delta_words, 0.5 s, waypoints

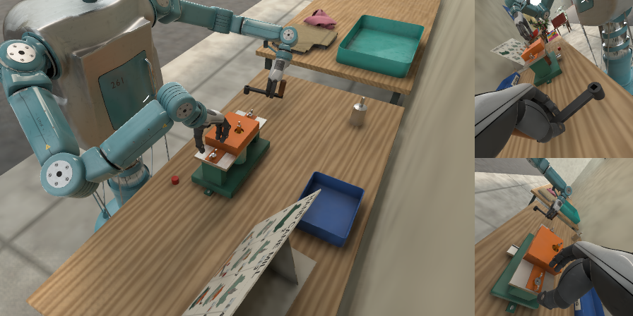R -66 609 698, 0 100 0, 70 -1 72, 52, tips 15 13 125, 24 80 126, 6 80 125. L 140 733 1151, -13 99 3, 24 0 97, 12, tips 16 -34 124, 21 -61 125, 5 -61 124. Base. Camera 797, 1 69 72, 100 -1 0

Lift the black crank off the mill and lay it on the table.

R right 0 open 1t500500500i500500500m500500500 L down 11 away 2 tipaway 0 close 12t503475490i499517493m500509496 B500500500
